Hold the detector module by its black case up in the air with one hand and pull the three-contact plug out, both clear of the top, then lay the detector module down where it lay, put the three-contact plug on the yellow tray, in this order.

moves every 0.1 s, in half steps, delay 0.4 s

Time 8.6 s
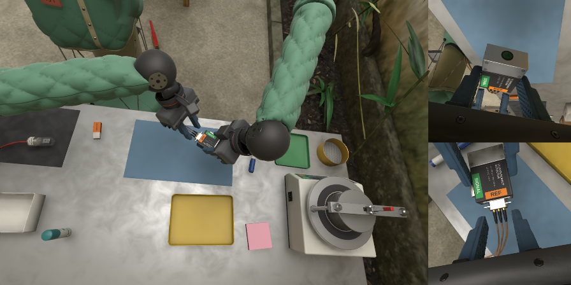C568 R506643310542587473447499415034e358599303 L519642302457587526447500415050e580579408

hold
hold
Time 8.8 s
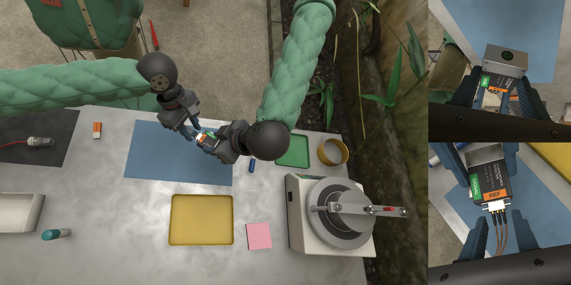C568 R507645309542587472446499416034e359599303 L519642302457587526447500415050e580579408

hold
hold
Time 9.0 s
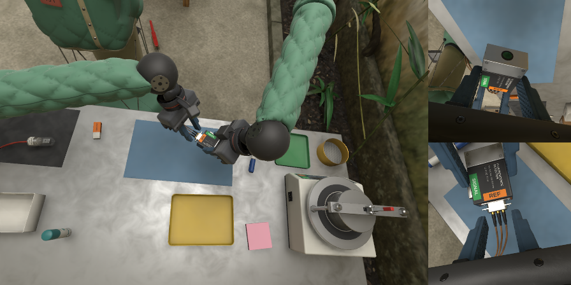C568 R507645310542587472446499416034e359599303 L519642302457587526447500415050e580579408

hold
hold
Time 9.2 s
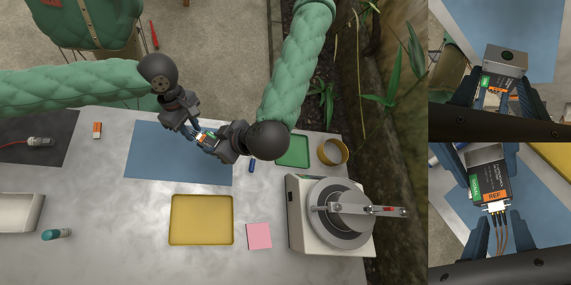C568 R507645309542587472446499416020e359599303 L519642303457587526447500415050e580579408

hold
R496496505
R493496506
R490496507502500501500
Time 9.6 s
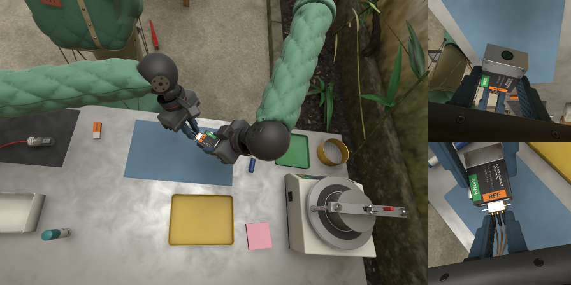C568 R507645309541587472446498416017e359599303 L519642303458587527447500415050e580579408

R488496508 L498496499498500499500
R487496510 L500494500
R486496511 L503494499
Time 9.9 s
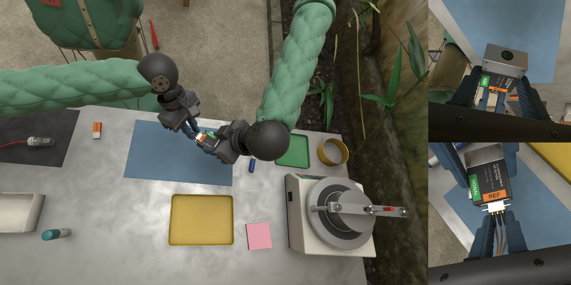C568 R507645310541587472446498416017e359599303 L519642303457586527447500415050e580579408

R484496511
R484496512503498503500
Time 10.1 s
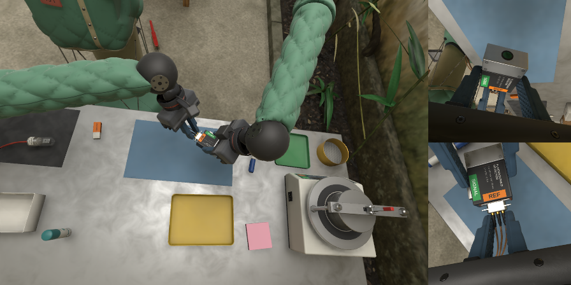C568 R506645310541587472446498416017e359599303 L518642303457586527447500415050e580579408

R478496514
R478494514
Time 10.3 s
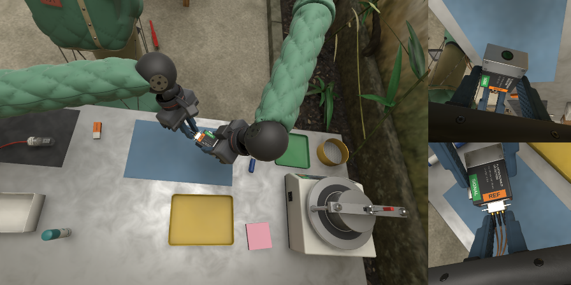C568 R506645310542587472446498416017e358599303 L518642303457586527446500416050e580579408

R482496512
R487498510
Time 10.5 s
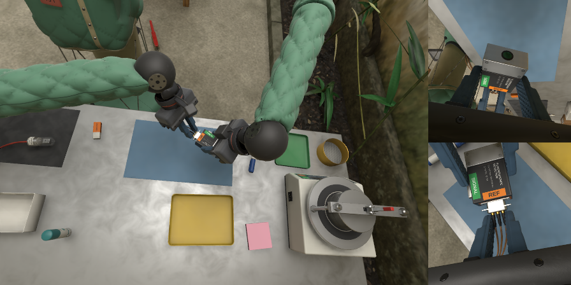C568 R505645310542586472446499416017e358599303 L518642303457586527446500416050e580579408

R491498505
hold
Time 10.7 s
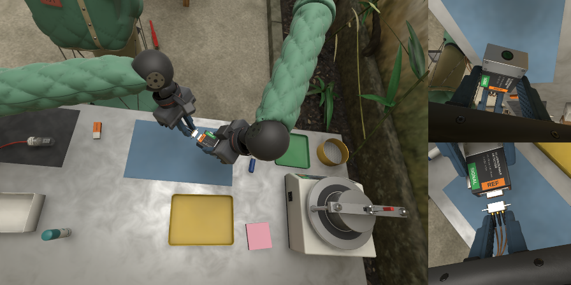C568 R503645312541587473447499415017e356599303 L519642302457587526447500415050e580579408

hold
hold
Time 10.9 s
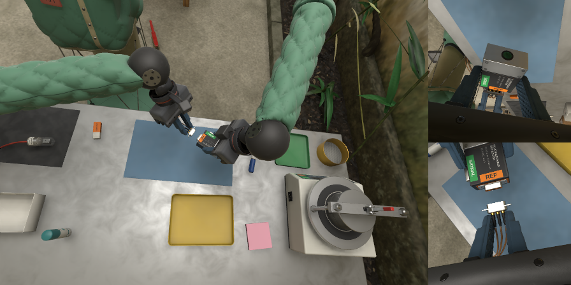C568 R501645313541587473447499415017e355599303 L519642302458587526447499415050e580579408

hold
hold
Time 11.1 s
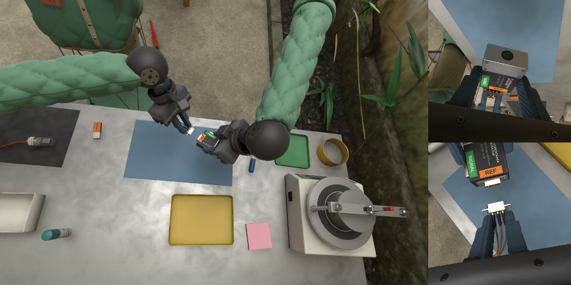C568 R500645314541587473447499415017e354599303 L519642302458587526447500415050e580579408

R498496504
R497490512500502500500 L499502502
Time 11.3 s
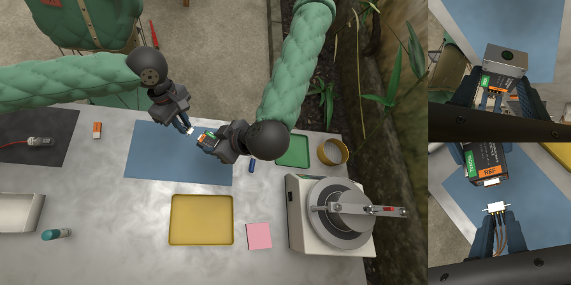C568 R500645314541587473447499415017e354599303 L519642302458587526447500415050e580579408

R493484525502504501500 L499512502
R491472546501506503500 L499526502
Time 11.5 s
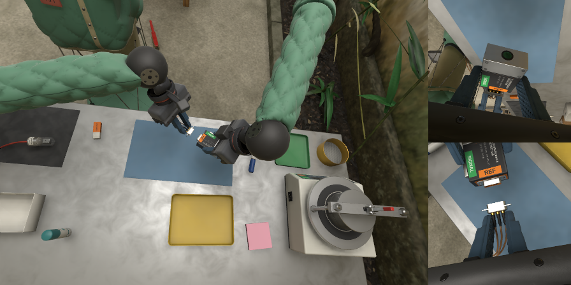C568 R500645313541587473447499415017e354599303 L519642302458587526447500415050e580579408

R486462566503508503500 L499538502
R484454585505510504500 L498550504
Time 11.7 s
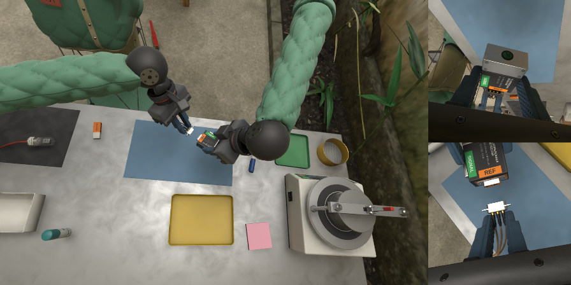C568 R500645314541587473447499415017e354599303 L519642302458587526447500415050e580579408

R483448593507512505500 L497558501500498500500
R483438584506512507500 L499560502
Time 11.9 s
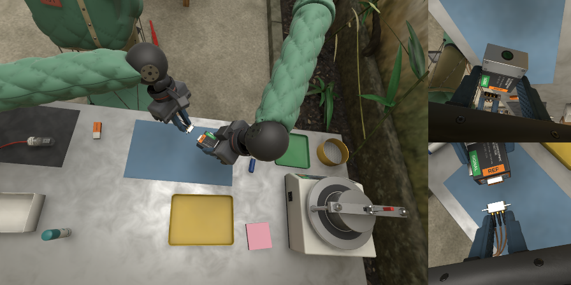C568 R500644316540588473446499416017e355598303 L519643302457587526447500415050e580579408

R481428573506512507500 L499560502e498520475
R481416553507512505500 L499552502e498520475
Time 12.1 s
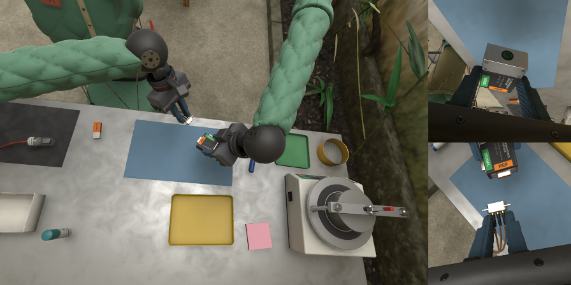C568 R499641320539588473444499417017e356594304 L519646302457587526447500415050e580580408

R483404534507514505500 L499540502
R484394517507514505500 L497526501500498500500
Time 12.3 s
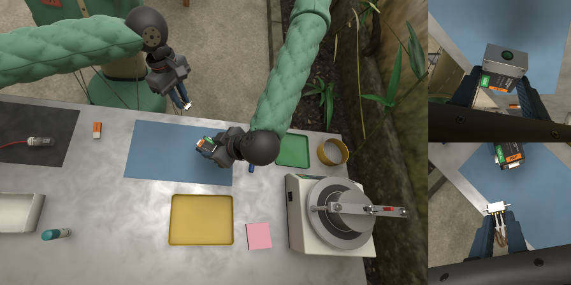C568 R497635332536589473440500420017e359589305 L519654302457587526447500415050e580582407

R484394506507512505500 L497514503
R484398493505512504500 L499506502
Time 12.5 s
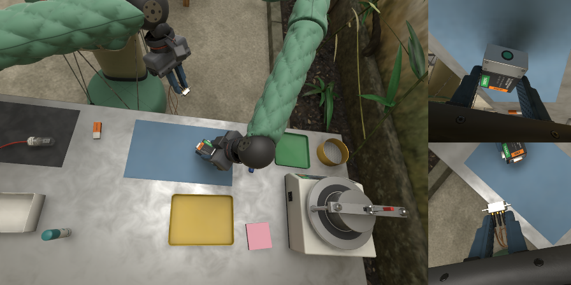C568 R496630338533590473437500422017e361584307 L519660302457586526447500415050e580583405

R482412481504512506500 L499502502
R479436464505510504500
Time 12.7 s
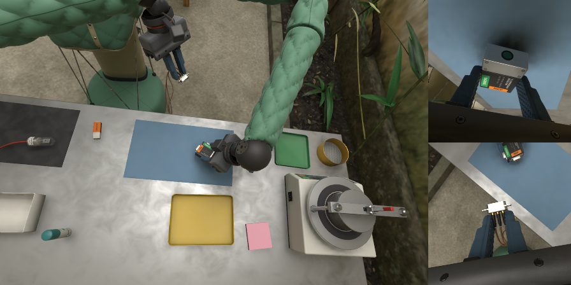C568 R494618344529592474432501426017e362577309 L519666302457586526447500415050e580585404

R476458446503510503500
R471478428503508503500
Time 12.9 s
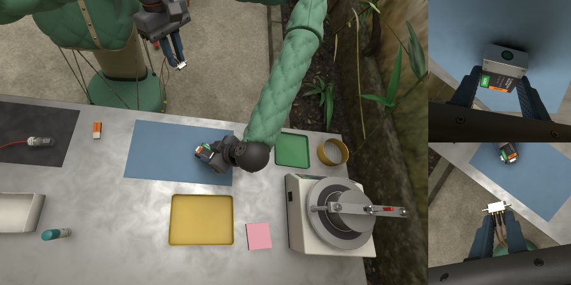C568 R492607344526593475429501429017e362571311 L519669302457586526448500415050e580585404

R471490417503508503500
R470498415501508503500
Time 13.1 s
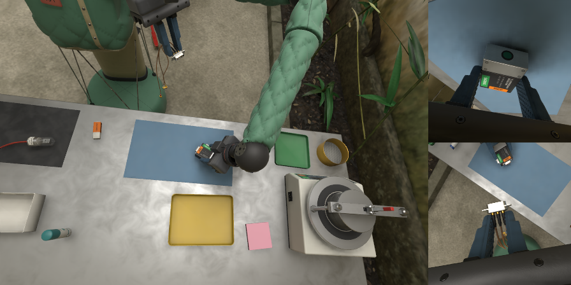C568 R491597342523594475426501433017e361566313 L519669302457586526448500415050e580586404

R471498417501506503500
R472496424501506503500
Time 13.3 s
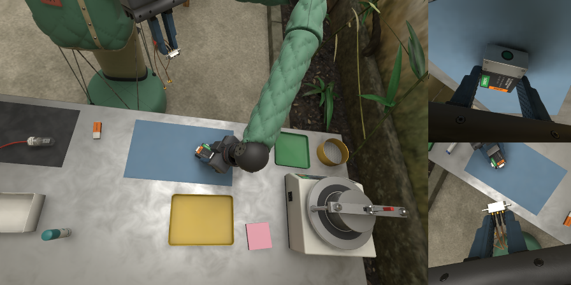C568 R488593337521595476424501435017e359565313 L519669302457586526448500415050e580586404

R476496435
R484496456500504500500
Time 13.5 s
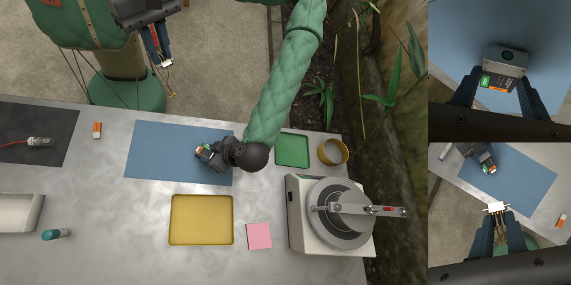C568 R485592328519595477422501438017e355566312 L519669302457586526448500415050e580586404

R488496473
R494496489
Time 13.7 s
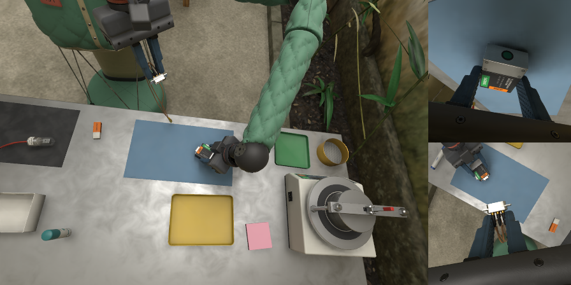C568 R482592318518596477420500440017e351568311 L519669302457586526448500415050e580586404

R496496498500500500500
hold
